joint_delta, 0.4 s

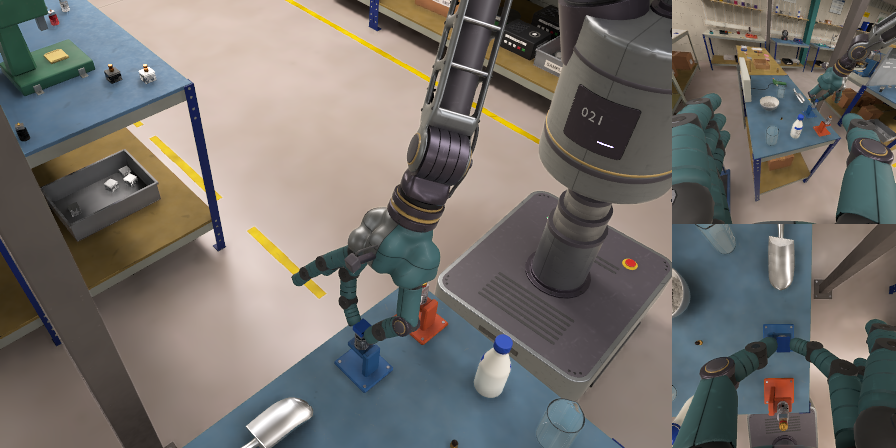R joints -16 68 -10 75 139 -27 -42, 907 -35 892, 35 -6 -93, -7 -100 4, 19, tips 0 -26 231, 37 142 224, 0 21 234, -37 142 224. L joints 57 27 -1 136 -84 -66 97, 565 390 1127, 87 -42 -25, -39 -91 15, 202, tips 0 120 232, 37 -117 234, 0 -117 234, -37 -117 234. Torso joints 202. Camera 1387 370 1793, -49 -49 -72, -71 71 0

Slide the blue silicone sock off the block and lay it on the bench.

R500481510507498484496485t500506498i500491506m500490497r500490505
